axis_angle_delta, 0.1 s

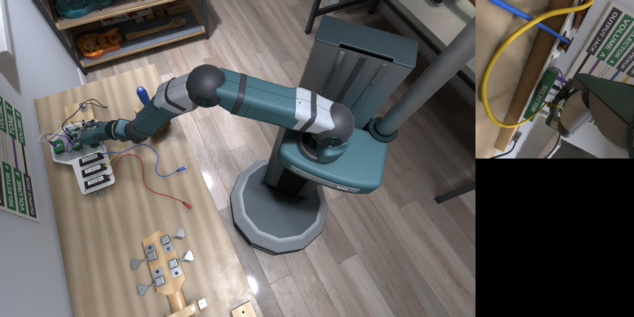R 226 -780 873, -38 -88 -28, 91 -41 6, 0, tips 16 36 106, 19 55 108, 6 45 63. Base. Camera 521 -112 1712, -41 -12 -90, -36 93 3

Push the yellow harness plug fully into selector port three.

position: 0.0 0.1 -0.7; rotation: 0.92 0.30 0.26 0.1; thumb: 0.3 1.9 -1.2; index: 0.4 -1.8 -1.3; middle: 0.0 0.0 0.0
